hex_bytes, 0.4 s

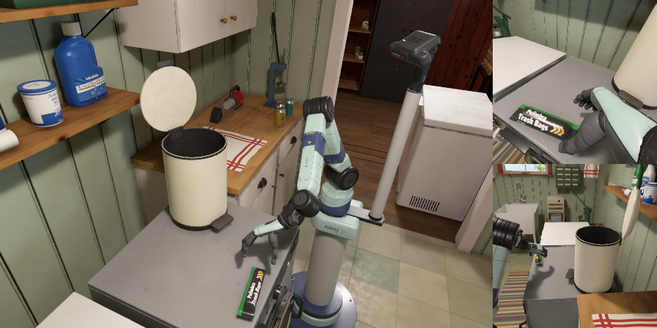R 66 826 746, -16 89 -43, -96 -5 26, 83, tips 15 -2 125, 21 96 126, 4 96 126, -13 97 122, -27 95 107. Camera 927, 2 53 85, 100 -3 0

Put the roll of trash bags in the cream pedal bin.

7827E8A4D8008008005FA8028A67FF7FF76C8018007528007FC7517FD805763827
